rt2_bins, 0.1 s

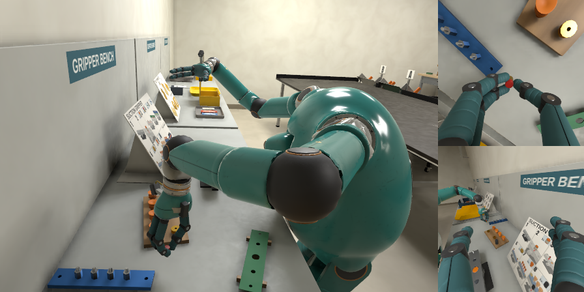R 523 -285 379, 24 96 -13, 97 -24 3, 126, tips 0 -75 146, 12 74 147, -12 74 147. L 400 349 75, 11 5 -99, -59 -80 -10, 4, tips 0 11 145, 12 -11 146, -12 -9 147. Base. Camera 217 884 536, 13 -93 -35, -99 -16 5

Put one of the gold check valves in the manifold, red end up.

0 128 128 128 128 128 128 0 128 128 128 128 128 128 128 128 128 127 108 132 127 124 128 255 128 128 128 128 128 128 128 128 128 128 128 128
